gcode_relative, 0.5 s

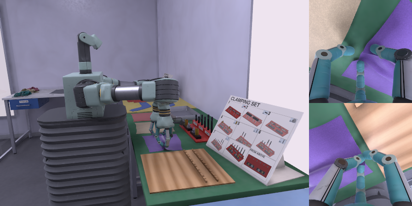R 412 -157 36, 0 -12 -99, -87 -49 6, 7, tips 0 2 145, 11 7 145, -16 10 145. L 414 82 15, 1 12 -99, 87 -50 -5, 35, tips 0 31 144, 19 -11 142, -20 -12 143. Base. Camera 174 -1238 486, 16 97 -20, 98 -17 -3

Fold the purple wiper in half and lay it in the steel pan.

T1 G91 G1 X-0.1 Y0.3 Z0.1 A0.0 B0.0 C0.0 S0.0
T2 G91 G1 X-3.3 Y-2.0 Z-0.6 A0.0 B0.0 C0.0 S56.1
T2 M100 (thumb) 0.0 5.5 2.5
T2 M100 (index) 8.7 -4.5 3.4
T2 M100 (middle) -6.2 -4.4 3.2
